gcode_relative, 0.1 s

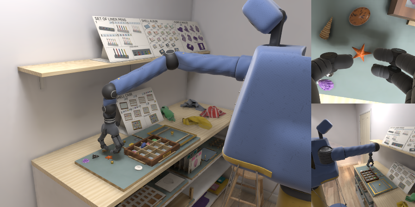R 812 130 63, -1 1 -100, -100 -5 1, 30, tips 0 -27 158, 15 25 160, -15 25 160. Base. Camera -81 1105 772, 50 -81 -30, -85 -53 3

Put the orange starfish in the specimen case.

G91 G1 X1.7 Y1.3 Z-6.5 A0.0 B-0.4 C0.3 S25.2
M100 (thumb) 0.0 4.0 -0.7
M100 (index) 0.0 -3.6 -1.1
M100 (middle) 0.0 -3.6 -1.1
